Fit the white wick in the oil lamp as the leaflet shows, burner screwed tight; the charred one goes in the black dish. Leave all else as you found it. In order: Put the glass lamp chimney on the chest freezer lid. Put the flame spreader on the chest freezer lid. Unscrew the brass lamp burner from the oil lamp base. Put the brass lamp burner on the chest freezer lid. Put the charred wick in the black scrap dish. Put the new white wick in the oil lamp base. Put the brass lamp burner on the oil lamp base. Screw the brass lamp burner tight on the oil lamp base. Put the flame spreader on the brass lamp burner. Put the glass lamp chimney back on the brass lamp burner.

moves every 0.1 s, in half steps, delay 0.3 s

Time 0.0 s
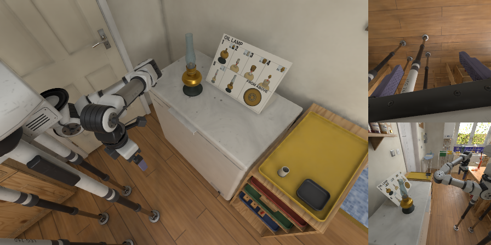C555 R442639308501600499579499438110e453614391

hold
B501499500
B502495500
B504489500
B506483500
B508478500
B510474500
B512469500
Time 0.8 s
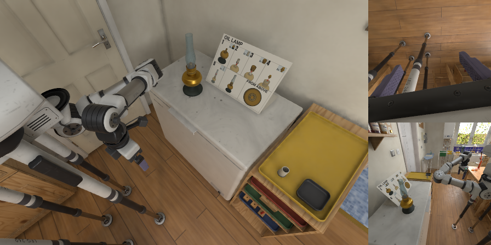C555 R444639307501600499579499438110e455614391

B513465500
B514462500
B515460500
B516458500
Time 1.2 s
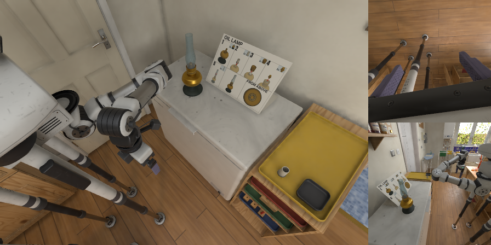C555 R454639304501600499579499438110e466614387

B516456500
B517455500
B517455500
B516456499
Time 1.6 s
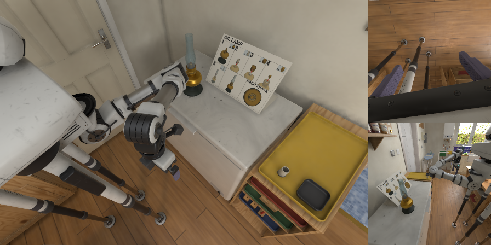C555 R471639299501600499579499438110e482614382

B516458499
B515460500
B514463500
B513466500
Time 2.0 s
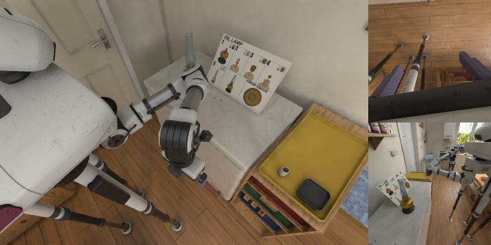C555 R490639292501600499579499438110e501614376

B511470500
B510474500
B508479500
B506484500
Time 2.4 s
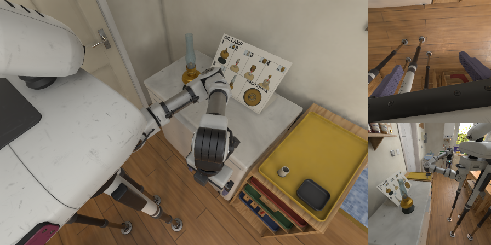C555 R505639288501600499579499438110e517614370

B504489500
hold
hold
hold
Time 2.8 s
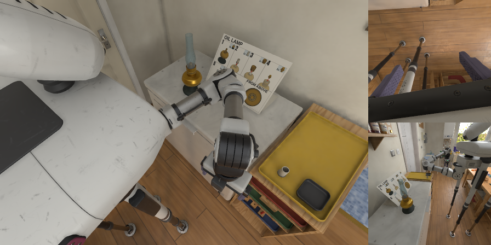C555 R516639284501600499579499438110e527614367

hold
hold
R501494517502492501500e482480524
R500486540502484501500e457458551
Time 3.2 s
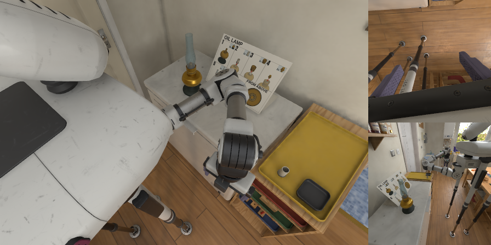C555 R517639284501600499579499438110e528614367

R500478569500480500500e421440584
R501472589499480502500e389432604
R503466605499480502500e363432604
R502464609500480500500e354442591
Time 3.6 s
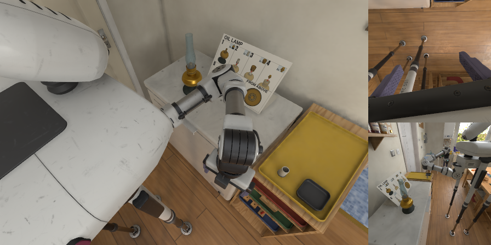C555 R517638288500600500582500443110e524610372

R500464610500480500500e368472574
R500466610500480500500e372484560
R499468612500480500500e369484546
R497470613502482501460e373484534
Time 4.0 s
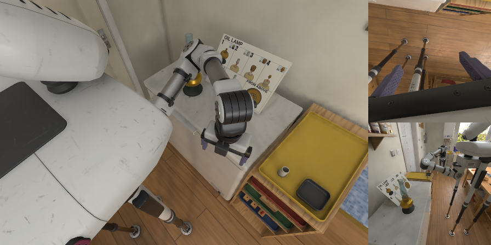C555 R518632308500600500589500455110e498597392

R496470612502482501460e380486522
R496472612500480500460e390492514
R494472611500480500500e394488505
R491474612502480501465e404486497
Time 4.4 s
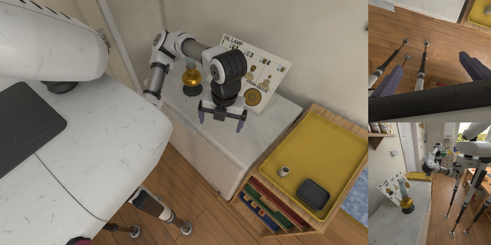C555 R518625331500600500595500468110e471594403

R490476613503480499500e411482490
R490476613503480499500e421482486
R488478614501480498500e438494488
R486480613500480500500e445492485
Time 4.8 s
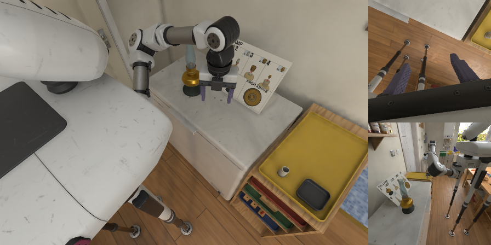C555 R517619354500600499598500481071e449592404

R484482612502480501500e450484482
R481484612502480501500e462488485
R480486611503480499500
R479488613503480499500
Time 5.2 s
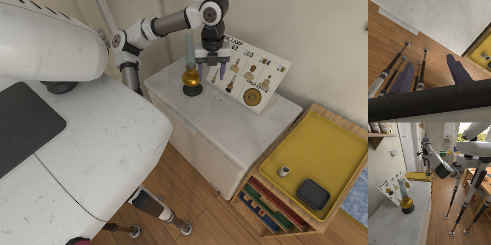C555 R514614377500600499600500496064e435590402

R477490612502480501500e487502498
R475490611500480500500e485480486
R473492611503480499500e488478485
R470494612503480499500e499490494
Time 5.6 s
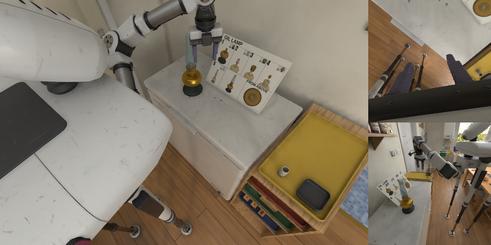C555 R510611400500600500600500510064e428590400

R470498612502480501500
R468502611502480501500
R469502606503480499500
R470500597503480499500
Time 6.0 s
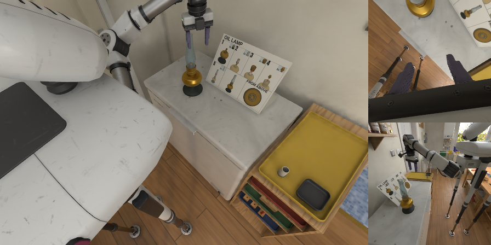C555 R505609423500600499597500524064e426587398

R477500578502480501500
R487502553502482501500
R495500526
R500500507
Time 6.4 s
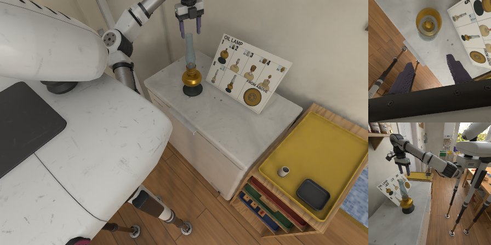C555 R498609446500600499593500538064e430588400

R502500501
hold
R502500501500498500500
hold
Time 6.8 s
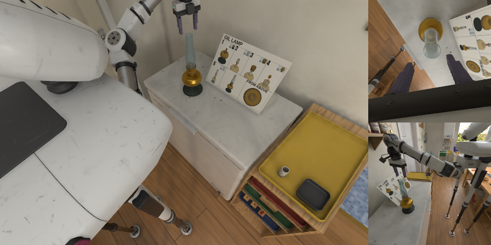C555 R496609453500600500589500545064e432588400

R501502506
R502510516
R503526521
R502546518
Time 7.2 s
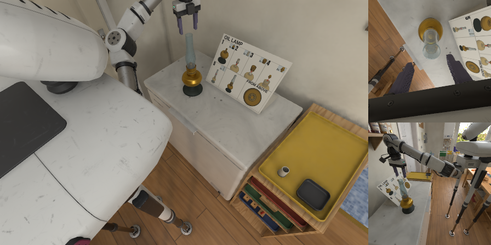C555 R496609453500600500589500546064e433588400

R501562510
R499568504
R499560502
R500546500
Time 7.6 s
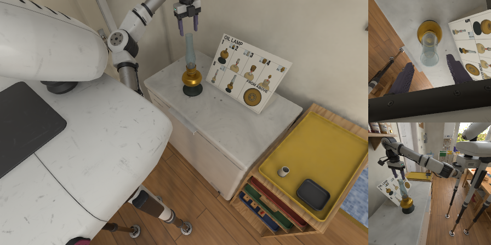C555 R496615456500600500589500546064e433591402

R500528500
R500512500
hold
hold
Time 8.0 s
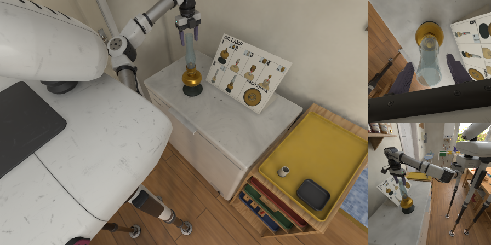C555 R496627457500600500589500546064e429597403

R500500500500500500469
hold
hold
hold
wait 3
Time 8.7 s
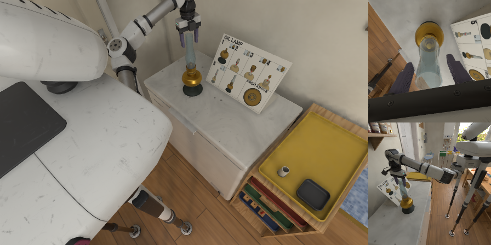C555 R496628457500600500589500546064e429598404

hold
R500500500500500500494
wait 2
R500486500
R500470500
R499452497
R499444497
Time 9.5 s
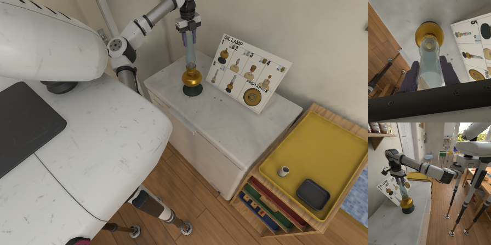C555 R496628457500600500589500546039e429598404

R501444498
R502454501
R500474500
R500490500
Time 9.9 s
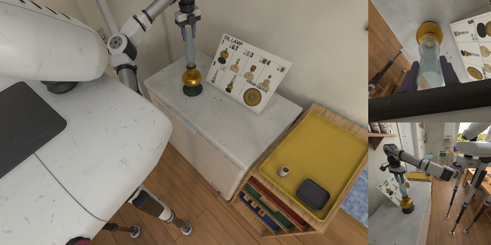C555 R496620457500600500589500546039e431593403

hold
hold
R484500502501494498500
R463500505501490498500
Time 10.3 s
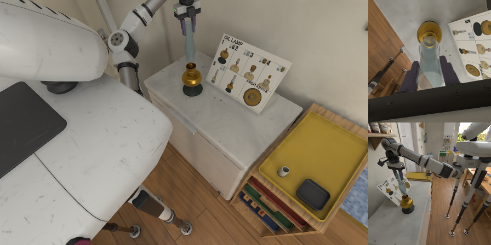C555 R496614457500600500589500546039e434590402

R432504508500488500500
R414514511500488500500
R405532514500486500500
R407550513499488502500
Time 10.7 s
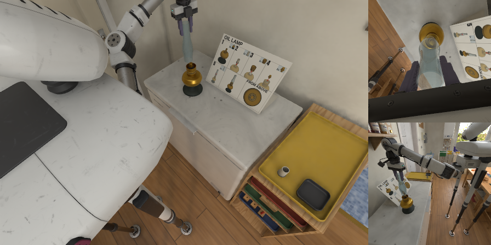C555 R492614457500600501587499550039e431590401

R419570511499488502500
R432582508500488500500
R445592507500486500500e444532483
R458598506500486500500e454518479
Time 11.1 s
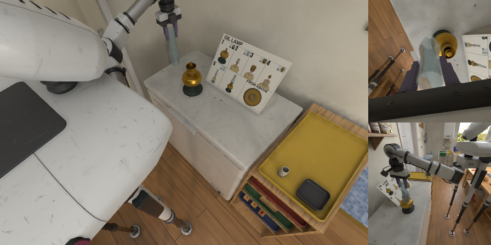C555 R473622460500600500582500557039e417594398

R469604504500488500500
R476606504500488500500
R483606503499488502500
R489600502499488502500
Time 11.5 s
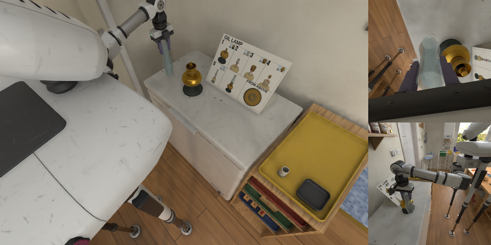C555 R462641461500600501576500565039e405601394

R494580501500488500500
R498558499500488500500
R498538499500492500500
R500524500
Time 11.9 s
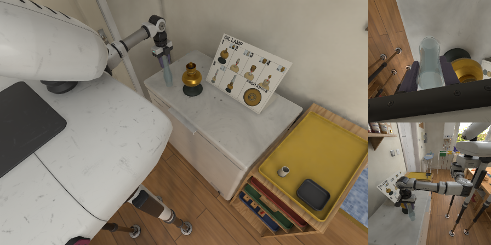C555 R459663462500600500570500571039e400610394

R500510500
hold
R500504500
hold
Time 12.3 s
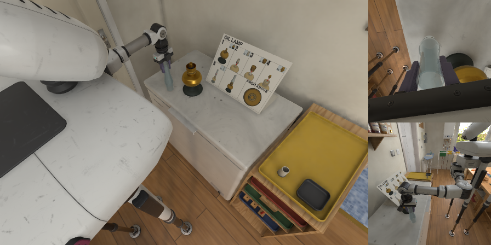C555 R459670462500600500567500574039e399615394

R500500500
hold
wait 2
R500500500500500500525
hold
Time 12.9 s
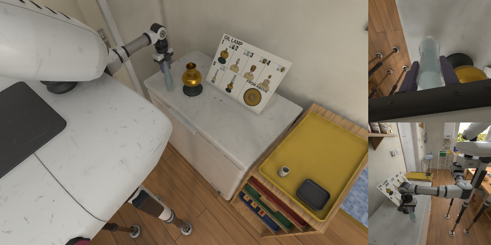C555 R459670462500600500567500574039e399615394

hold
hold
hold
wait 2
R500486500
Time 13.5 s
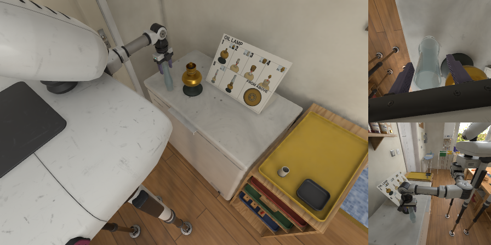C555 R459670462500600500567500574064e399615394

R500468500500500500478
R503438499
R507414500
R535416497
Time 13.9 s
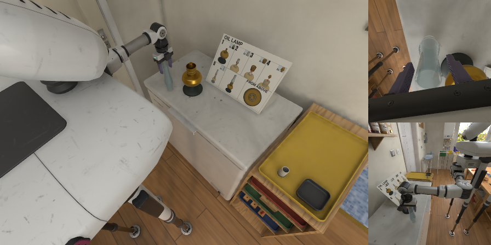C555 R459668462500600500567500574064e399614394

R573440491
R603470486500500500500
R611490487
R611500487
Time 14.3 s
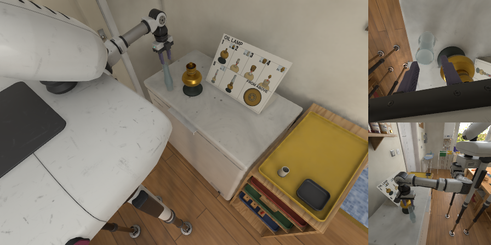C555 R464653461500600500567500574042e402607394

R607504486
R584512488
R555520493
R524516496
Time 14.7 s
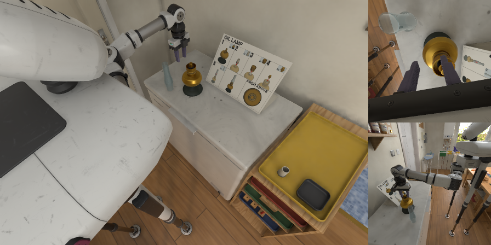C555 R486650458500600500567500574042e415604401

R508506498
hold
hold
R500512500
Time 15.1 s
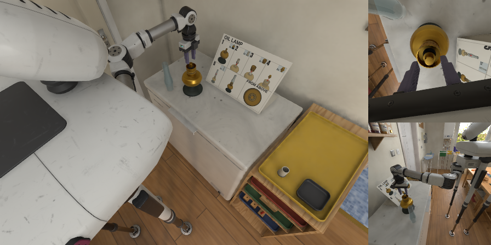C555 R496653457500600500567500575042e423605404

R501526498
R499532497
R499528497
R501518498
hold
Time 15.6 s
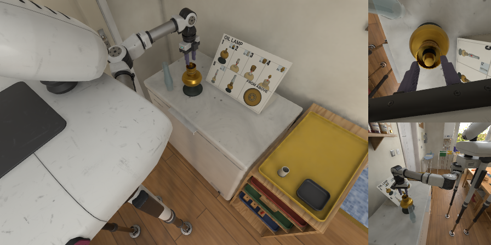C555 R496656456500600500567500574042e423606404

hold
R500500500501500498471
hold
hold
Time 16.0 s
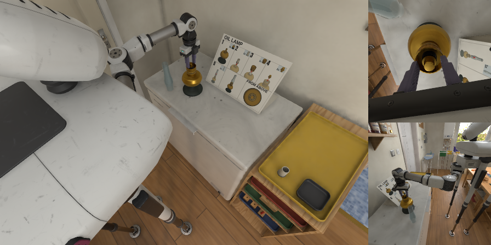C555 R497660456500600500567500574042e422608405

hold
hold
hold
hold
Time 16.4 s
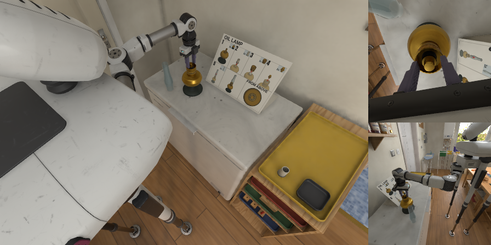C555 R497660456501600501567499574035e422608404

hold
R500482500
R500464500
R500448500
R501448498
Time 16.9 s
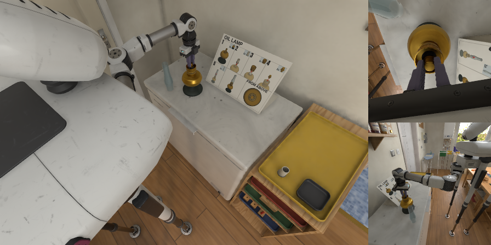C555 R497660456501600501567499574019e422608404

R501466498
R500488500
hold
hold
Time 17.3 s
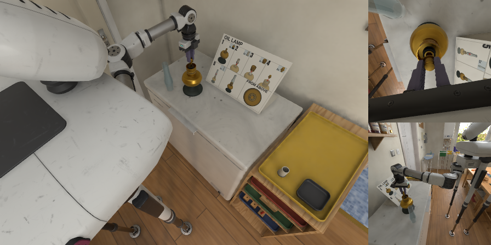C555 R497651456501600501567499574019e423604404

R510500488
R525498473500502500500
R545502453
R559508436
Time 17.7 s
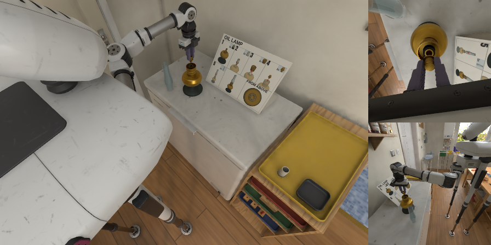C555 R497649456501600501567499574019e423603404

R566524429
R568540430497502501500
R561560437497502501500
R552576446
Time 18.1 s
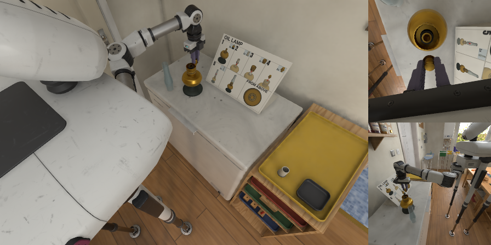C555 R504650447500600501567499574019e425602404

R540590457
R532596466500502500500
R523602477
R517604482
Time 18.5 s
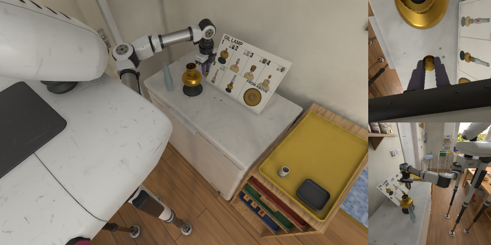C555 R517661434500600500568500573019e430606407

R510604488501502498500
R507600493
R502582497
R500560500
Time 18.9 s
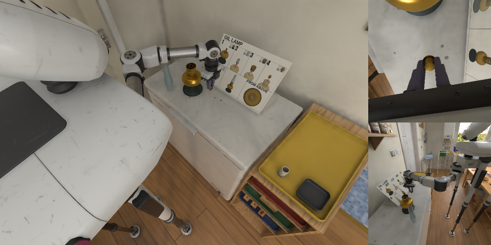C555 R522679428500600500569500573019e434616409

R499538502
R500524500
R500510500
R500506500
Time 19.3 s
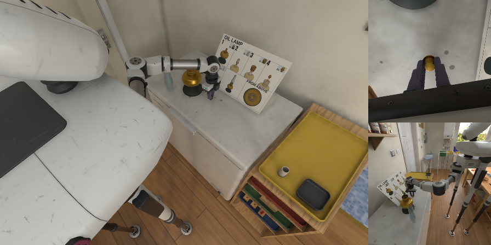C555 R523699426501600500569500572019e435624410

hold
hold
R500502500
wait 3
R500500500
